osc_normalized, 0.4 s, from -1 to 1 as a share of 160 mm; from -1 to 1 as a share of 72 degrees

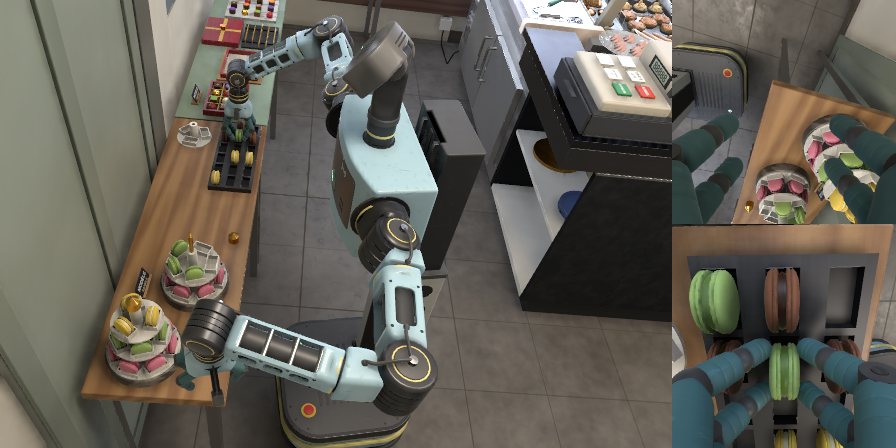R 315 -571 38, 0 0 -100, -98 18 0, 17, tips 18 -16 131, 19 17 131, -19 17 131, -19 -17 132. L 411 372 241, 2 -20 -98, 99 11 0, 63, tips 19 40 131, 19 -40 131, -19 -40 131, -19 40 131. Base. Camera 378 896 1203, -19 -66 -73, -98 16 11

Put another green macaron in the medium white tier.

[0.040, 0.205, 0.252, 0.000, 0.001, 0.021, 0.97, 0.000, 0.000, 0.000, 0.000, 0.000, 0.000, 0.000, 0.000, 0.000, 0.000, 0.000, 0.000, 0.000, 0.000, 0.000, 0.000, 0.000, 0.000, -0.14, 0.000, 0.000, 0.000, 0.000, 0.000, 0.000, 0.000, 0.000, 0.000, 0.000, 0.000, 0.000, 0.000, 0.000, 0.000]
